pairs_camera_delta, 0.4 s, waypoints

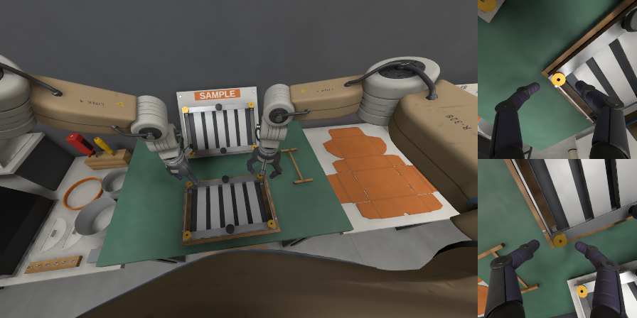R 90 56 617, 0 59 81, -95 -26 18, 58, tips 0 -38 146, 0 37 147. L -193 85 595, 0 59 81, 86 41 -30, 59, tips 0 38 146, 0 -37 147. Base. Camera 605, 0 -59 -81

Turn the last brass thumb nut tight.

R: position x=+61 y=-15 z=-56 rotation rx=-0.1 ry=+0.1 rz=+0.0 grip=+2 thumb thumb_x=+0 thumb_y=-1 thumb_z=+0 index index_x=+0 index_y=+1 index_z=+0 | L: position x=-54 y=-4 z=-64 rotation rx=+0.2 ry=-4.4 rz=-6.2 grip=+2 thumb thumb_x=+0 thumb_y=+1 thumb_z=+0 index index_x=+0 index_y=-1 index_z=+0 | base forward=+0 left=+0 turn_left=+0.0
